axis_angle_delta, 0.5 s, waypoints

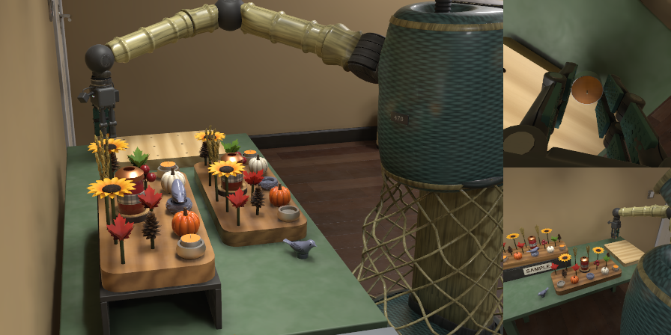R 729 -741 92, 0 -1 -100, -10 -99 1, 35. Camera 1636 1154 746, -58 -73 -35, -79 62 0

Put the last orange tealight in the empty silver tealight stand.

position: -10.0 14.9 9.1; rotation: -0.06 0.10 -0.99 3.9; gripper: 3.2
